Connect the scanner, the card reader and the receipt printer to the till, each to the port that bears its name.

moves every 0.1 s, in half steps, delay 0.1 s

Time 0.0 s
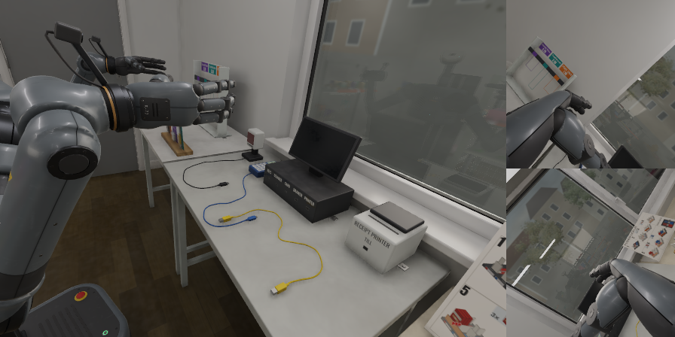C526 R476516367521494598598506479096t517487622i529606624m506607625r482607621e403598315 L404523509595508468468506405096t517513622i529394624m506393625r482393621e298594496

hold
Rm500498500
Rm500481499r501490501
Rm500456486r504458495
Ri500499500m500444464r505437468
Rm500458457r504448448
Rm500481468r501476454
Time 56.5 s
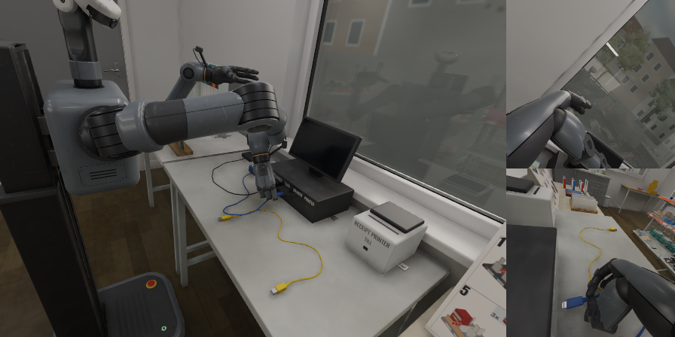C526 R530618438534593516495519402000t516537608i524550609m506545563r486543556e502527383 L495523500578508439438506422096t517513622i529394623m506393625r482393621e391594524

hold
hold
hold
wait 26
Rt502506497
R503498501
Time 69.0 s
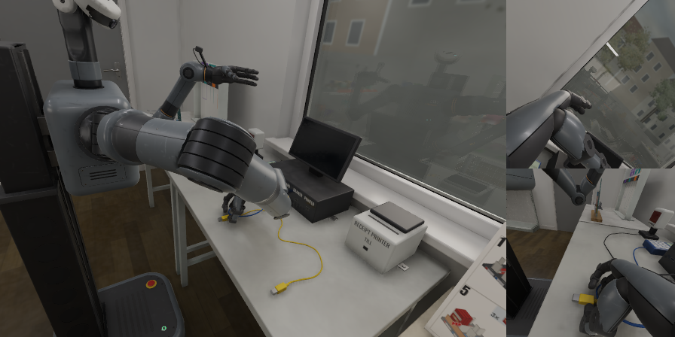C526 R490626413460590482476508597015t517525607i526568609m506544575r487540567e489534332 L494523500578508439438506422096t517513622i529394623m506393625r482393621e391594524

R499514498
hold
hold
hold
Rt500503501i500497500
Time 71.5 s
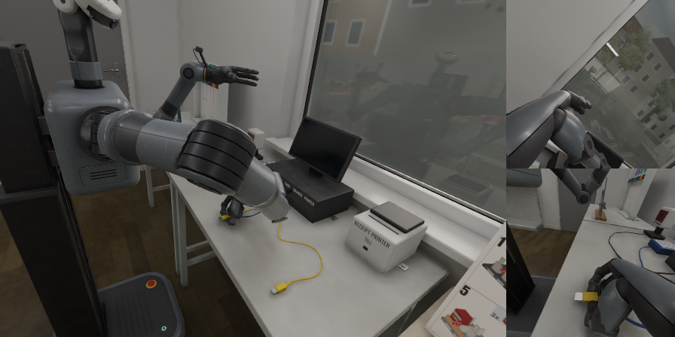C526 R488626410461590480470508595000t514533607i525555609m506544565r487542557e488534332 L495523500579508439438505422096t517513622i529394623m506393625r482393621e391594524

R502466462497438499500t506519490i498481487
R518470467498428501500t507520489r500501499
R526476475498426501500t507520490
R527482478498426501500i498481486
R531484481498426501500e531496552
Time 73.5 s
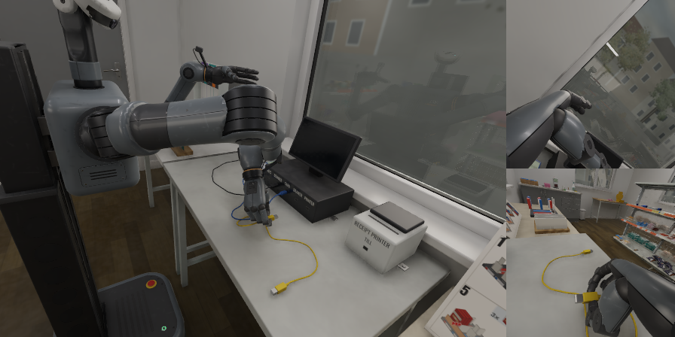C526 R523616400544590496481506402000t513533606i525555609m506545563r486543556e499525357 L494523500578508439438505422096t517513622i529394623m506393625r482393621e391594524

R552512531500432500500
R548514530500444500500
R542514527500458500500
R523508516500478500500
R507502506
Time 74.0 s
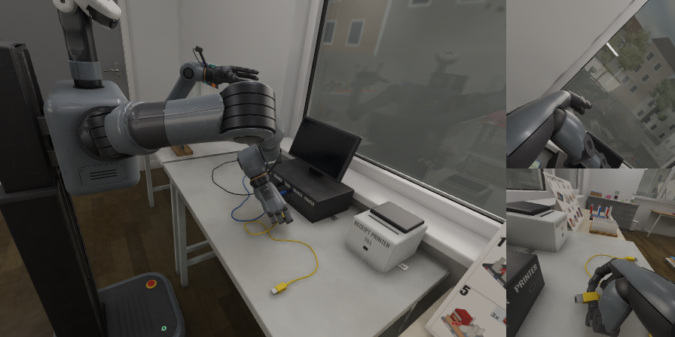C526 R535619408539590517531505405000t513533606i525555609m506545563r486543556e498524356 L495523500578508439438505422096t517513622i529394623m506393625r482393621e391594524

Rt508518492i499482488
Rt507513495i499486491m500501499
Rt506509497i499489494r500501499
R504500503500504500500r500501500
R522500514500512500500i499489493
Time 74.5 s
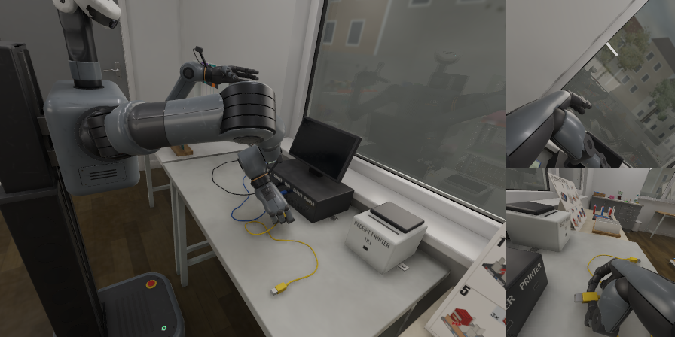C526 R536619408539590518532505405002t514532607i525555610m506546562r486543556e498524356 L494523500578508439438506422096t517513622i529394623m506393625r482393621e391594524

R542500524497522499500m500499501r500500501
R553500532496528502500
R554498534498528501500t504512495i499487492
R542498524498522501500t505515493i499486490
R527498516499514498500t505517492i499484488
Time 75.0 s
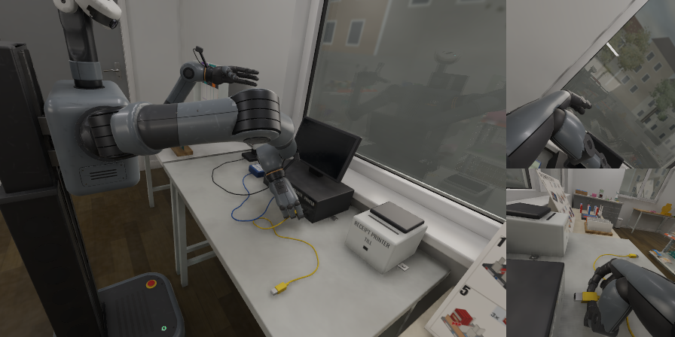C526 R548619415542591507511503401002t515532607i525555610m506545563r486544556e502528367 L495523500579508439438505422096t517513622i529394623m506393625r482393621e391594524

R514498507499506498500t506518491i499482487
Rt505514494i499486491
Rt504510497i499490494m500501499r500500499
hold
Rt504509497
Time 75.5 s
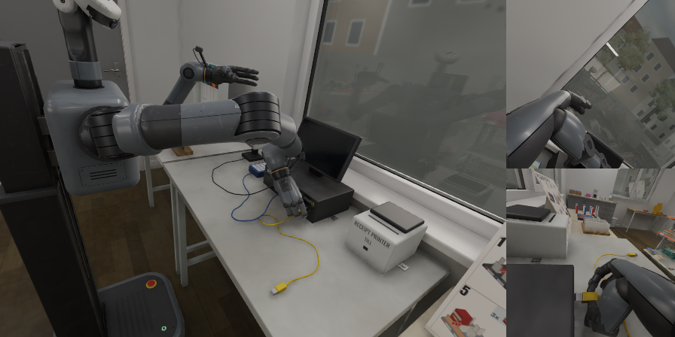C526 R550619416542591505507502400002t514532607i525555610m506545563r486543556e503529371 L494523500579508439438506422096t517513622i529394623m506393625r482393621e391594524

R500500500504498503500t504508497i499491494m500500501
R502500499504496505500i499492495r500500501
R501498497504496505500t504507497
R500498500504496505500
R501498502504496505500t503507498i499493496
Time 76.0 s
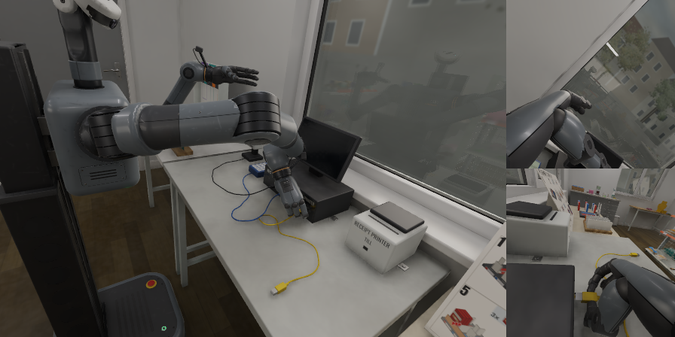C526 R550619416539592509509505401003t515532607i525556610m506546563r486543556e503529369 L495523500578508439438506422096t517513622i529394623m506393625r482393621e391594524

R502500499504496505500
R502500499t502507498
R503500501
hold
R504500503
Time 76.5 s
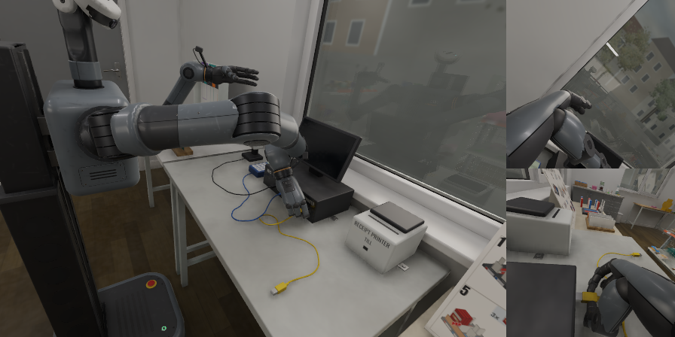C526 R551619416537592511511508401003t515531608i525556610m506546563r486544556e502529367 L494523500578508439438506422096t517513622i529394623m506393625r482393621e391594524

R504500505t503508497
R505500506500498500500t503509497i499491495 L501500502
R507498506t503510496i499490494 L501500502
R510498506t503511496i499489493
R510498506t504511495i499488492
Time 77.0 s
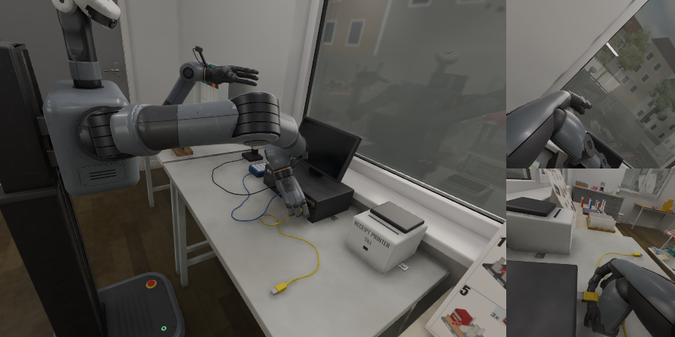C526 R551619416537592512512508401002t514532607i525556610m506546563r486544556e502529368 L494523500578508438438506422096t517513622i529394623m506393625r482393621e391594524

R500500500t504511495i499487492
hold
hold
Rt505511496
hold
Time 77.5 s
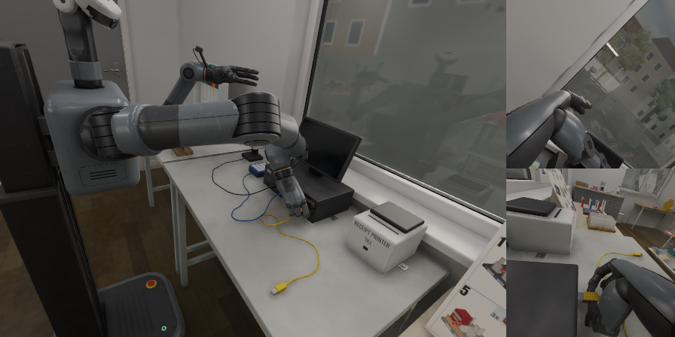C526 R551619417537592512512508401001t513533607i525555609m506546563r486544556e502529368 L494523500579508439438506422096t517513622i529394623m506393625r482393621e391594524

hold
R502500499 L502500499
R499500498
R496500495
R496500495500500504500t504510496i499489493
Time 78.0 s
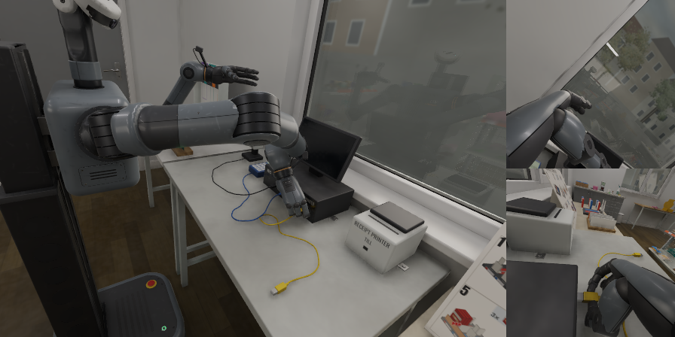C526 R551619417537592512512508401002t513533607i525555610m506546563r486544556e502529367 L495523500579508439438506422096t517513622i529394623m506393625r482393621e391594524

R499498498497498508500t504506498i500492495
R502498499497498508500t504504499i500493496
R501500502497498508500
R502500499495498509500t503506498
R502498499495496509500
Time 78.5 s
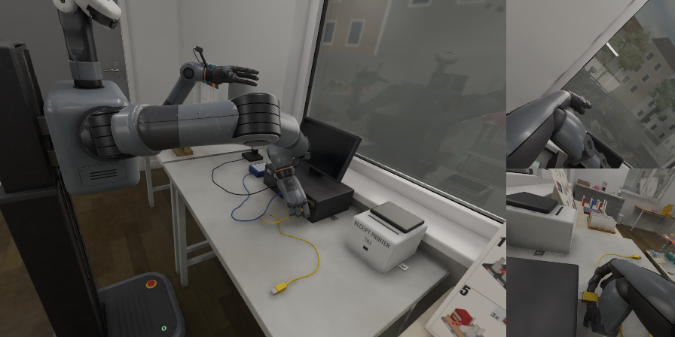C526 R551619416530595510513507401003t515531608i525555610m506546563r486544556e502529367 L495523500579508439438506422096t517513622i529394623m506393625r482393621e391594524

R503498501498498505500
R502500504 L498500501
R502500504
R504500505t502508498
R506500504t502509497i499491495
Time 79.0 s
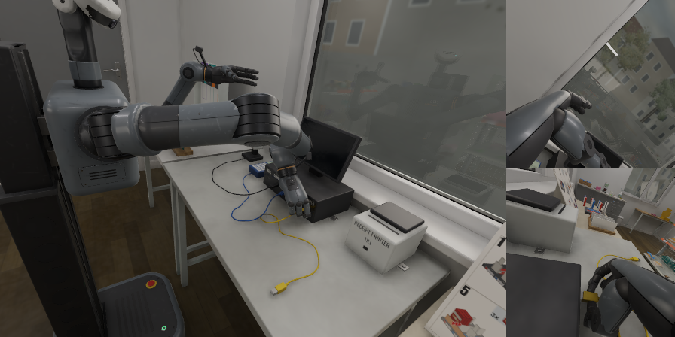C526 R551619416527596509513506401003t514531607i525556610m506546563r486544556e503530368 L494523500578508439438506422096t517513622i529394623m506393625r482393621e391594524

R506500504t503510497i499490494
R509500505t503510496i499489493
R510500506t504511495i499488492
R501500502500500500500i499487492
Rt505511496
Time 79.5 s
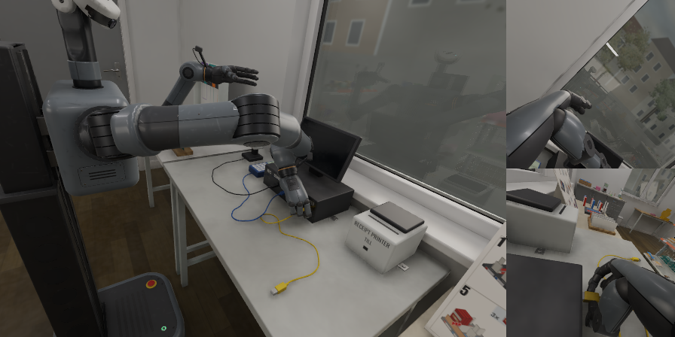C526 R551619416527596509513505401001t513533607i525556609m506546563r486544556e503530369 L494523499578508438438506422096t517513622i529394623m506393625r482393621e391594524

hold
hold
hold
hold
R499498498t505510496i499488492
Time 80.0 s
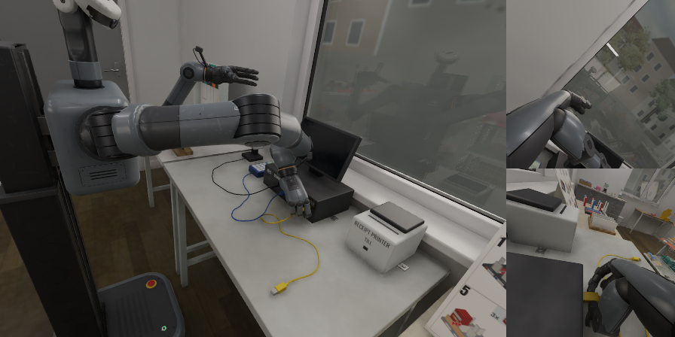C526 R551619417527596509513505401001t513533607i525555609m506546563r486544556e503530369 L494523500579508439438506422096t517513622i529394623m506393625r482393621e391594524

R501498497501500497500t504508497i499490494
R501498497505500496500 L501500497
R502500499505500496500t505508497
R503500501503500496500
R504500503501500497500t505510497i499489493
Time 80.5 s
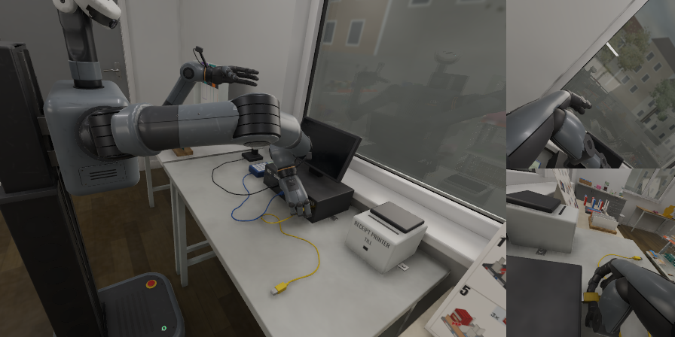C526 R552619416530595511514507401002t513532607i525555609m506546563r486544556e502530368 L495523500579508439438506422096t517513622i529394623m506393625r482393621e391594524

Rt505512496i499488492
R505500502t506514494i499486490
R506498504t506515493i499484489 L498500501
R505498506t507517492i499483487 L499500503
R505500506t508518492i499481486
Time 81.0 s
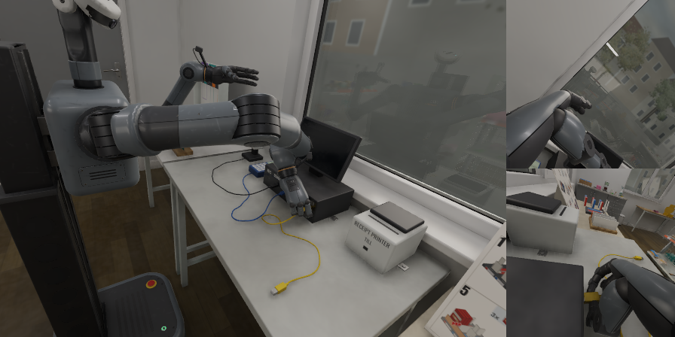C526 R552619417530595511514507401000t512534606i525555609m506546563r486544556e503530368 L494523499578508439438506422096t517513622i529394623m506393625r482393621e391594524

R504500505
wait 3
R501498502t504510496i499489493
Rt501501500i500499500
Rt500499500i500501500
R497500499t500498500i500501500
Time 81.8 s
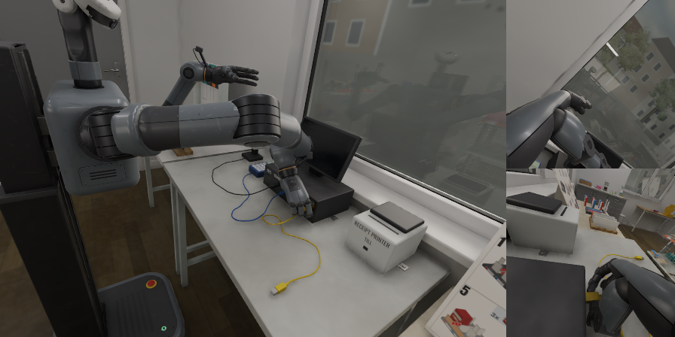C526 R553619417530595511514507401000t511534606i525556610m506546563r486544556e503530368 L495523500578508439438506422096t517513622i529394623m506393625r482393621e391594524

R488502494501498493500t501498499i500501499 L500500500
R480504490502496486500t501497499i500502499
R473502484501494484500t503492500i501510499m500499504r500498503
R472502482502496486500t504493501i501510499m500500506r500497506 L499498498
R482502491502498490500t504497502i501507500m500500506r500497506
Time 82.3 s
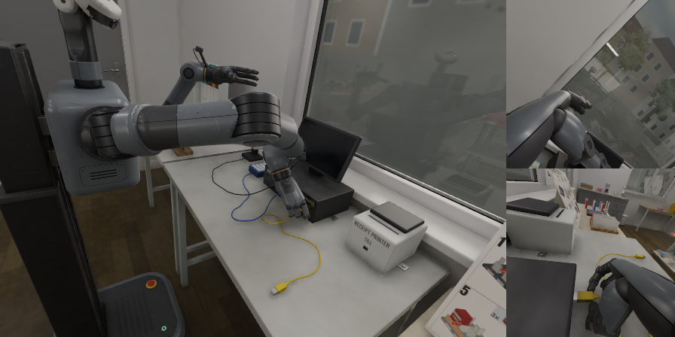C526 R550619415538592513517507402008t512529606i525561609m506545564r486543557e502528365 L494523500579508439438505422096t517513622i529394623m506393625r482393621e391594524

Rt503501501i500501500m500500506r500499506
R500500500t502502501i500498500m500499505r500500505
Rm500499504
Rt501502500i500497500m500499503r500500502
R499498498498500501500t501504500i500495500
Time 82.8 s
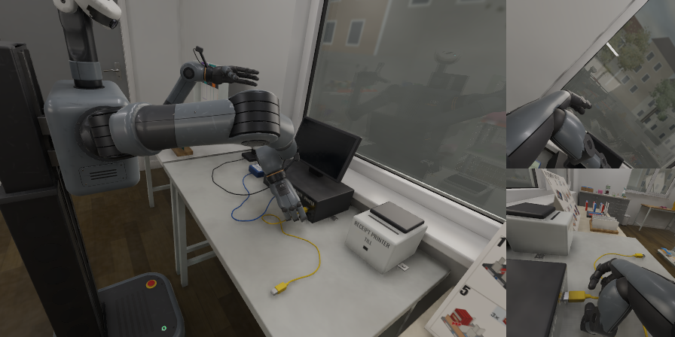C526 R547619414542590515518507402012t517526608i526566609m506544574r487540566e501528363 L495523500579508439438505422096t517513622i529394623m506393625r482393621e391594524

R501498497t500504500
R501498497i500495500
R500498500t500502500i500495500 L498500501
Rt500502500i499495500
Rt500502500i499495500
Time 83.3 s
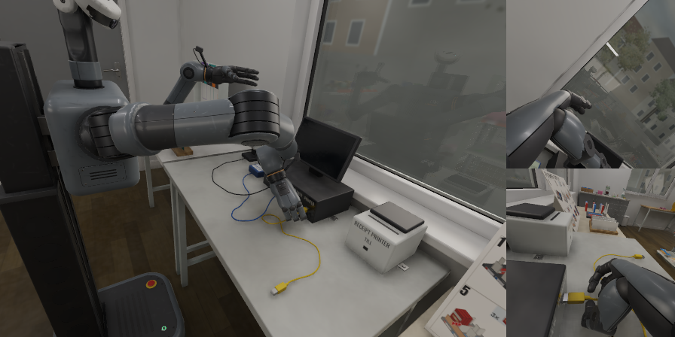C526 R547619414541590514518507402004t517531608i525559609m506544575r487540567e501528363 L495523500578508439438505422096t517513622i529394623m506393625r482393621e391594524

Rt500503500i500495500
Rt500504500i500495500
Rt500504500i500496500
Rt500505500
Rt500502499i500497499
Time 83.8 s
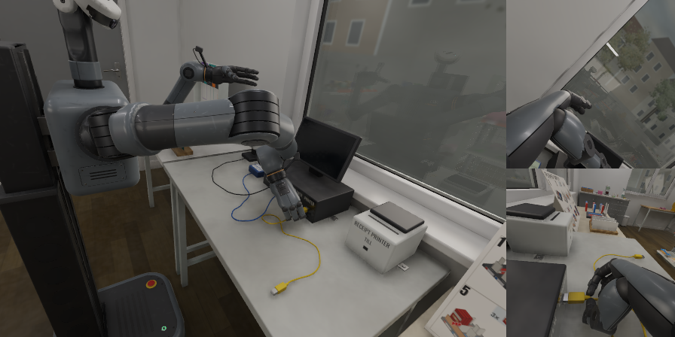C526 R547619414541590514518507402000t517534608i524552610m506544575r487540567e501528363 L494523500578508439438506422096t517513622i529394623m506393625r482393621e391594524

Rt501506497i500493496m500500497r500500498
Rt501509495i499490494r500500497
Rt501510495i499490494m500500497
Rm500500497r500500497
Rt502512494i499489493m500500497r500500497
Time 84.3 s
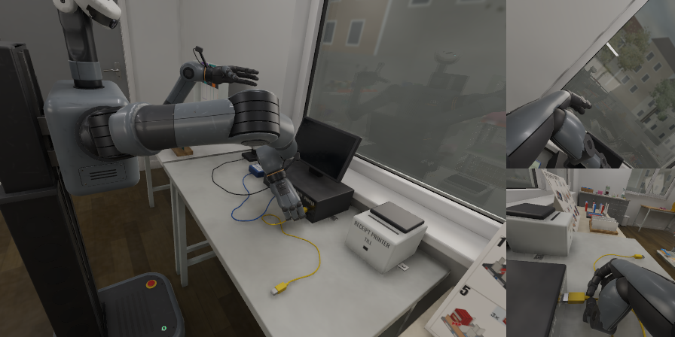C526 R547619414541590514518507402000t517536608i524551609m506544572r487540564e501528363 L494523500578508439438506422096t517513622i529394623m506393625r482393621e391594524

R498498501t503518490i499484488m500500497
R498496501t503519489i499483487m500500497r500500497
R497494504m500500497
Rm500500497r500500497
R503498505t502516492i499486490m500500497r500501498
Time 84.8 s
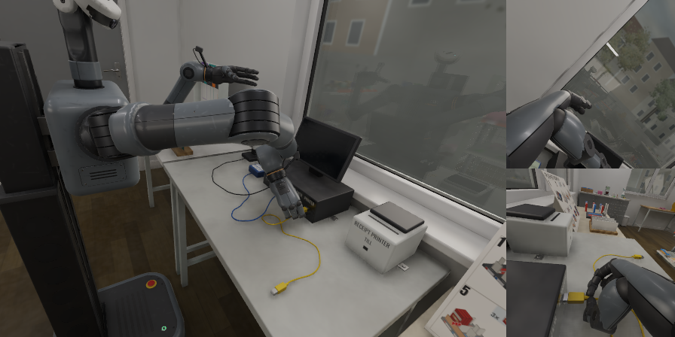C526 R547618414541590514518507402000t517536608i524550609m506544567r487540560e501527363 L494523500578508439438506422096t517513622i529394623m506393625r482393621e391594524

R507498506i499485489m500501498
R508498507t503516491r500501499
R511498508t503517490i499484488m500501499r500501499
R512500512
R515500513
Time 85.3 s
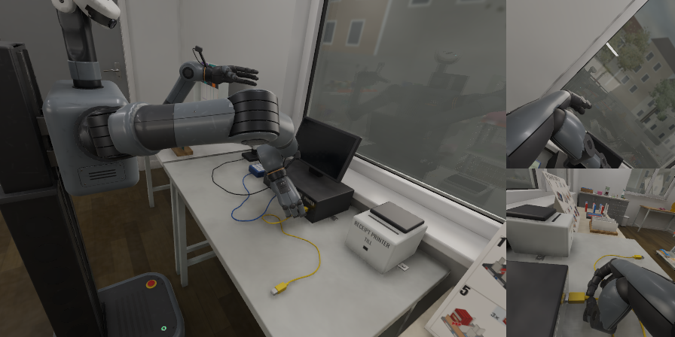C526 R548618415541590513518506402000t517537608i524550609m506545564r487542557e501528364 L494523499578508438438506422096t517513622i529394623m506393625r482393621e391594524

R515500513t504518490i499483487r500501499
R515500513
R515498513
R518498516
R521498517
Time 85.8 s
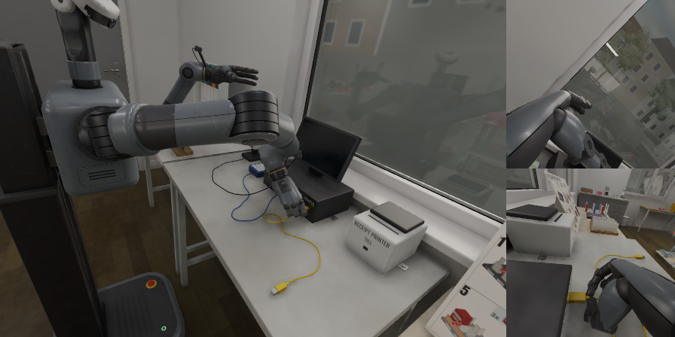C526 R549618416541590513518506402000t516537607i524551609m506545564r486543556e502528366 L494523499578508438438506422096t517513622i529394623m506393625r482393621e391594524

R525498519
R527498520
R532498525
R506506504500500500500 B500500500
hold
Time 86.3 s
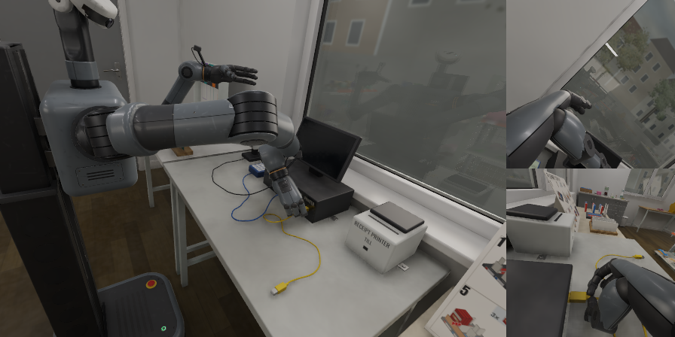C526 R549618416541590513517506402000t516538607i524552609m506545564r486543556e502529367 L493522499578508438438506422096t517513622i529394623m506393625r482393621e391594524

hold
hold
L502500499
R507502506
hold
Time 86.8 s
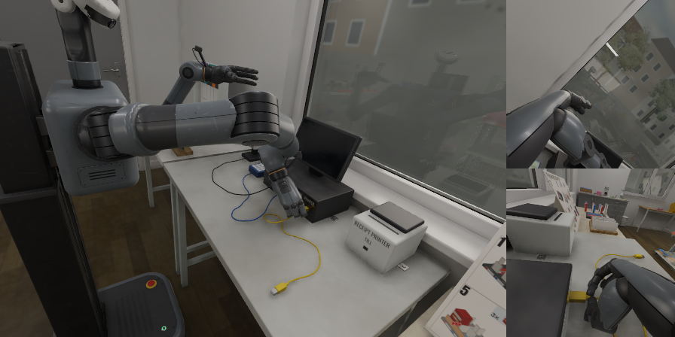C526 R549618416541590513517506402000t516538607i524551609m506545564r486543556e502529366 L494523499578508439438506422096t517513622i529394623m506393625r482393621e391594524

R504502503
R499502498
R496502497
hold
hold
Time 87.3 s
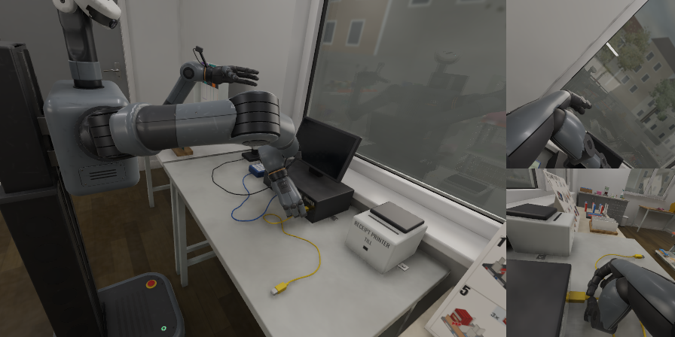C526 R549618416541590513517506402000t516537607i524551609m506545564r486543556e502528365 L495523500578508438438505422096t517513622i529394623m506393625r482393621e391594524

Rt504517490m500500499
Rt503514492i499486490m500500501r500499501
Rt502503497i500499496m500499505r500499505
Rt501492500i501513500m500501507r500498507
Rt501488501i502517500m500499509 L498500501
Rt501487502i502517501r500499505
Rt500492501i501508501m500499504r500499504
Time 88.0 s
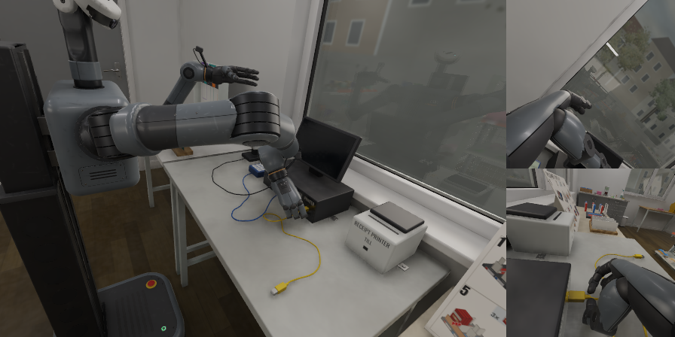C526 R548619415541591513517506402005t517531607i525561608m506545571r487541563e502528365 L495523500578508438438505422096t517513622i529394623m506393625r482393621e391594524

Rt500498499i500501500
Rt500501499
R492482497i500499500
R480454492
R459438480502506495500
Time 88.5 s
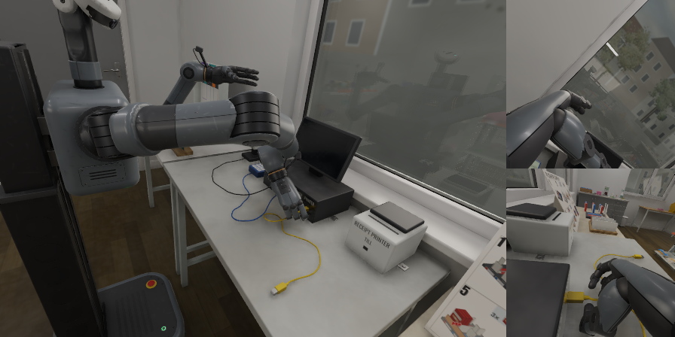C526 R548618415541591513517506402015t518525607i526568609m506544575r487540566e501528364 L495523500578508438438505422096t517513622i529394623m506393625r482393621e391594524

R439438465504516489500
R442456457502536490500
R466478456500556496500
R485496459499570498500
R494502461500574500500e509514514
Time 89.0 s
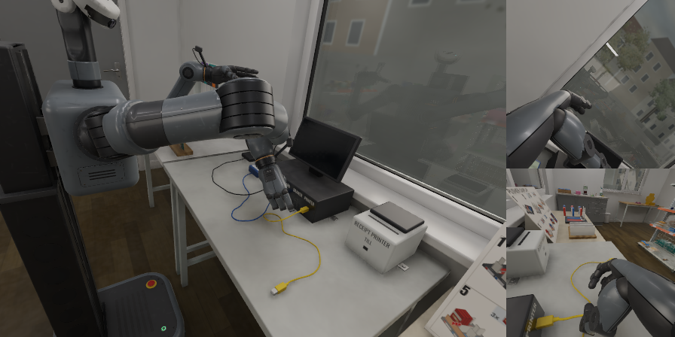C526 R536605406548587504493508401014t518525607i526568609m506544575r487540566e498522356 L494523499578508438438506422096t517513622i529394623m506393625r482393621e391594524

R497504461499572503500e509514514
R500504462499572503500
R502504462500572500500
R504506463500572500500
R504506463501570502500
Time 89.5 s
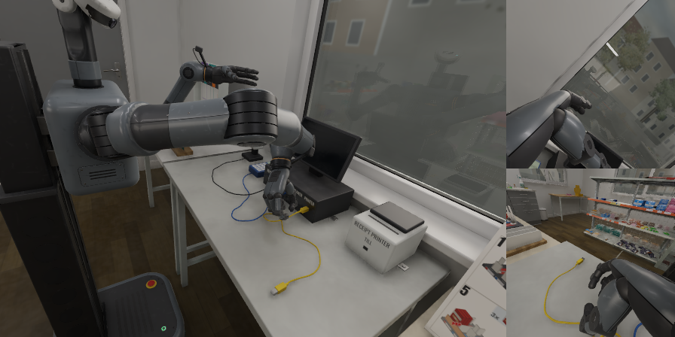C526 R535605394540587472432508427014t518525607i526568609m506544575r487540566e500527358 L494523500578508438438506422096t517513622i529394623m506393625r482393621e391594524

R504506463501570502500
R506504462501572502500
R505504460501572502500
R505506460502570499500
R505506460502570499500
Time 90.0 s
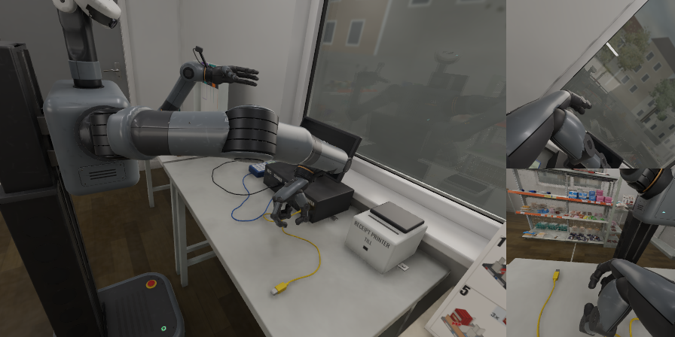C526 R535607384513588454401507485014t518525607i526568609m506544575r487540566e500533354 L494523500578508438438505422096t517513622i529394623m506393625r482393621e391594524

R507504459502572499500
R505504460500572500500e486508467
R504506458500570500500
R506506457502570499500
R506504457502572499500
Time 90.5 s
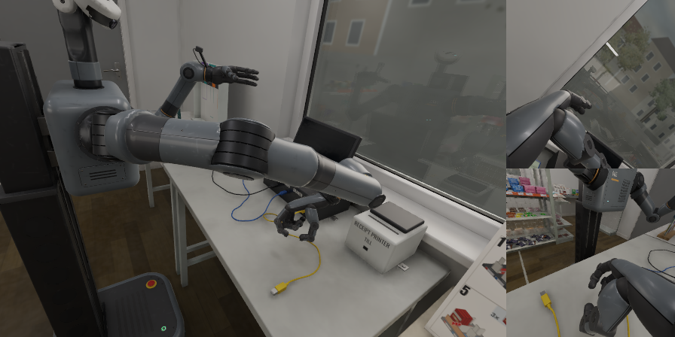C526 R536608373483588456413508549014t518525607i526568609m506544575r487540567e497537345 L495523500578508438438505422096t517513622i529394623m506393625r482393621e391594524

R505504455502572499500
R504504456502570499500
R504504458502568499500 L500500500
R502504463502560499500
R501504471502548499500
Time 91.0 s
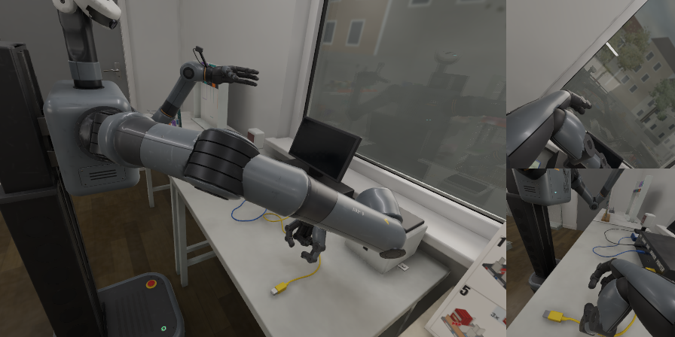C526 R536610362461589476462508592014t518525607i526568609m506544575r487540567e489538332 L495523499578508438438506422096t517513622i529394623m506393625r482393621e391594524

R500502482499530498500
R501500493499512498500
R500500500
hold
hold
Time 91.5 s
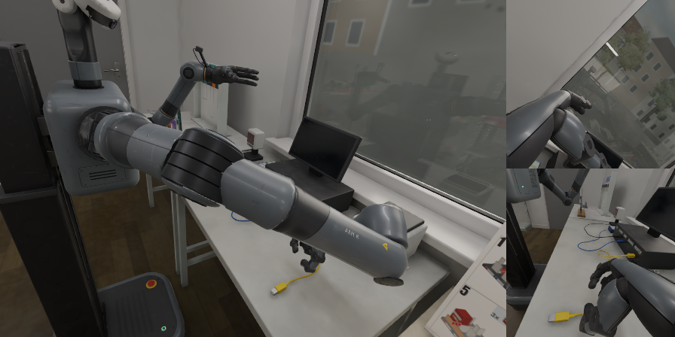C526 R536610358458590487486508599014t518525607i526568609m506544575r487540567e485536327 L495523499578508438438506422096t517513622i529394623m506393625r482393621e391594524

R493508494500498500500
R486524489500496500500
R482540484500494500500
R481548483499492498500
R482552484
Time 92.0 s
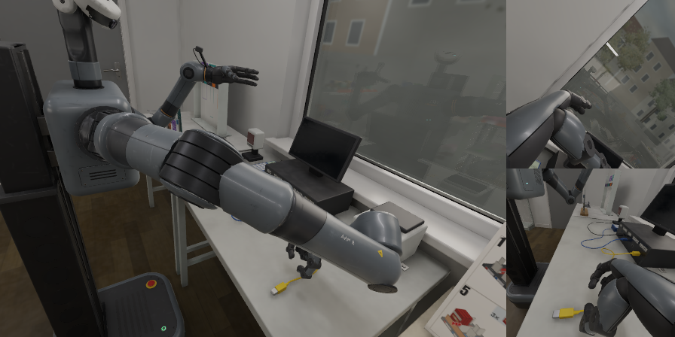C526 R534615356458590485483508598014t518525607i526568609m506544575r487540567e484537326 L494523500578508438438506422096t517513622i529394623m506393625r482393621e391594524

R487552491
R491544495500498500500
R496532497
R500518500
hold
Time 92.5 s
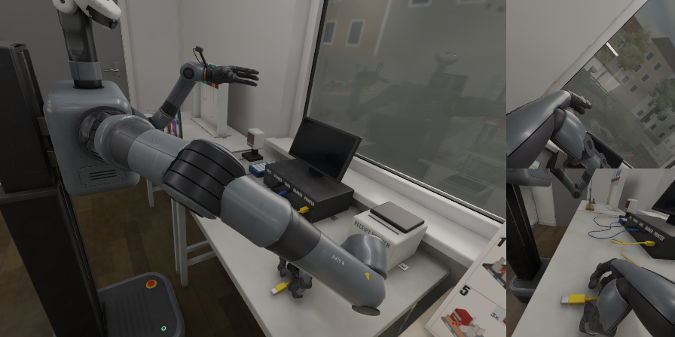C526 R531627353459590484480509598014t518525607i526568609m506544575r487540567e485541327 L495523499578508438438506422096t517513622i529394623m506393625r482393621e391594524

hold
Rt499500501
Rt499499501
Rt499504501i499496501
R500502500
Ri499495500
R500502500t499503500i499495500
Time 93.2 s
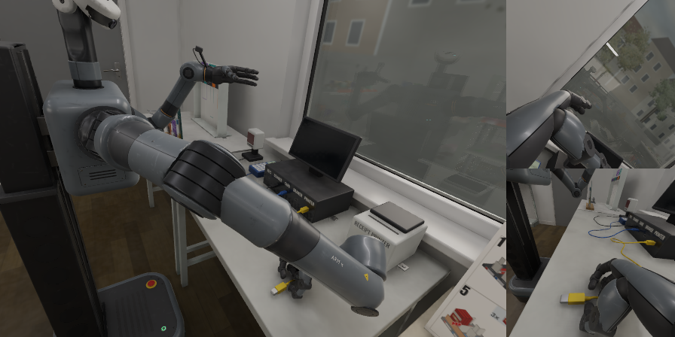C526 R531627353459590484480509598011t518527607i526565609m506544575r487540567e485541327 L494523500578508438438506422096t517513622i529394623m506393625r482393621e391594524

R498500501i499495500
R498500501t499502500i499495500
Rt500502501i500495500
Rt500503501i500495500
Ri500495500
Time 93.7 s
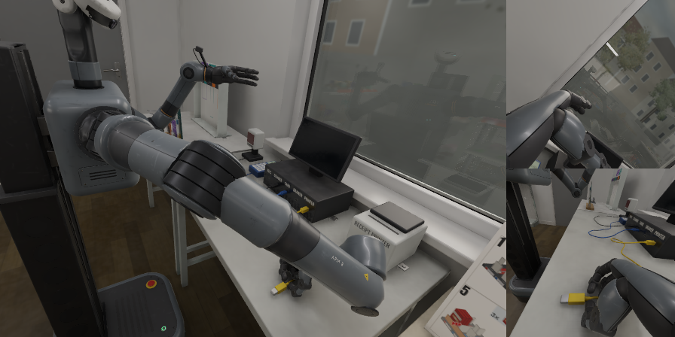C526 R531627353459590484480509598004t518530607i525557609m506544575r487540567e485541327 L495523499578508438438506422096t517513622i529394623m506393625r482393621e391594524

Rt499504500i499495500
Rt499504500
Rt499504500i499495499
Rt499500500i500498499
R500500500t500504498i499494496m500500499r500500499
